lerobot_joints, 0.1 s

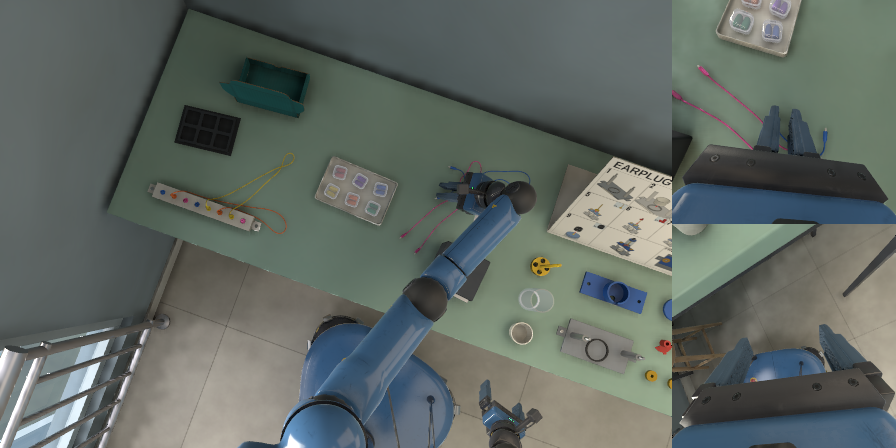R joints -9 -41 139 0 -69 -169, 298 -183 766, 48 7 -87, -2 -99 -10, 94. L joints -10 50 41 -36 -107 -69, 649 247 842, -19 60 -78, 96 30 0, 16. Torso joints 587. Base. Camera 303 349 2245, 8 6 -99, 57 -82 0
{"right_j1.pos": -8.5, "right_j2.pos": -40.7, "right_j3.pos": 138.9, "right_j4.pos": 0.0, "right_j5.pos": -68.8, "right_j6.pos": -168.6, "right_grip.pos": 100, "left_j1.pos": -9.5, "left_j2.pos": 49.8, "left_j3.pos": 41.4, "left_j4.pos": -36.1, "left_j5.pos": -107.4, "left_j6.pos": -69.3, "left_grip.pos": 18, "t1.pos": 587.3, "forward.pos": 0.0, "left.pos": 0.0, "turn_left.pos": 0.0}

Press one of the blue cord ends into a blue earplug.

{"right_j1.pos": -8.6, "right_j2.pos": -40.8, "right_j3.pos": 138.9, "right_j4.pos": 0.0, "right_j5.pos": -68.7, "right_j6.pos": -168.6, "right_grip.pos": 100, "left_j1.pos": -9.7, "left_j2.pos": 49.7, "left_j3.pos": 41.4, "left_j4.pos": -37.0, "left_j5.pos": -107.6, "left_j6.pos": -69.4, "left_grip.pos": 18, "t1.pos": 587.3, "forward.pos": 0.1, "left.pos": 0.0, "turn_left.pos": 0.0}
